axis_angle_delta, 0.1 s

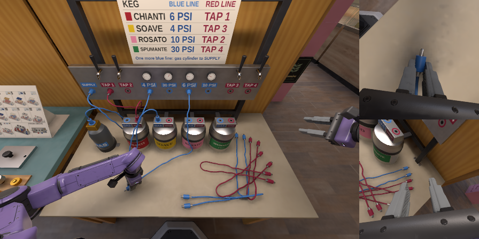R 460 -473 340, 69 32 -64, 71 -45 54, 38. L 332 236 33, -19 24 -95, 79 61 -1, 17. Base. Head 1 48. Camera 129 1 738, 67 1 -74, 1 -100 0

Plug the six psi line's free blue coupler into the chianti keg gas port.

right position: 0.0 0.0 0.0
left position: -0.6 0.9 4.9; rotation: -0.69 0.72 -0.03 0.7; gripper: 0.0
base: 0.0 0.0 0.0
